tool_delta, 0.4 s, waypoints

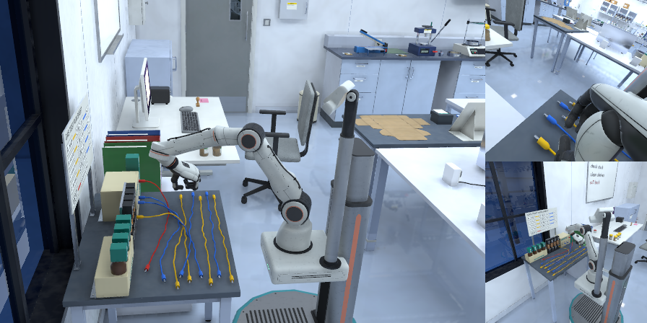R -230 1047 2052, -9 97 22, 93 0 37, 5, tips 24 48 155, 25 86 157, 9 61 105, -14 57 94, -30 55 84. Base. Camera 1109, 2 40 92, 100 -4 0

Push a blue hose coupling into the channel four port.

R487537512493500527501t500500500i500500500m500500500r500500499l500500500 B500500500
